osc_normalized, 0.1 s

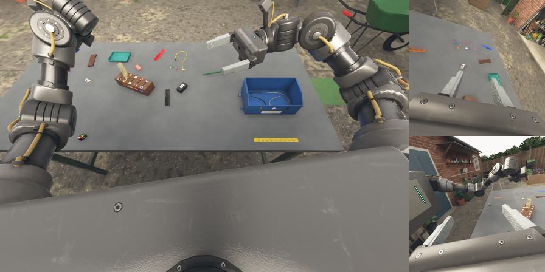R 481 -105 1171, -20 97 -10, 98 20 2, 110. L 742 396 1112, 54 61 -58, 83 -50 26, 60. Base. Camera 112 -9 1423, 44 -7 -90, -15 -99 0

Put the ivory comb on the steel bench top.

[0.000, 0.000, 0.000, 0.000, 0.000, 0.000, -1.00, -0.010, -0.168, -0.055, -0.020, 0.100, -0.027, -0.04, 0.000, 0.000, 0.000]
